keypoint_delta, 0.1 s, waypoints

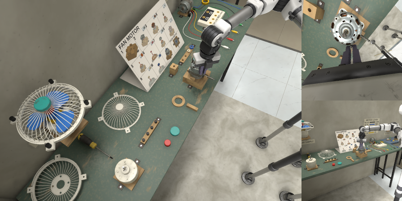R 202 785 605, 0 100 1, 98 0 21, 8. Base. Camera 913, -5 87 50, 100 6 0

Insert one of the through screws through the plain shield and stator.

R500506500508500502492500498 B500500500
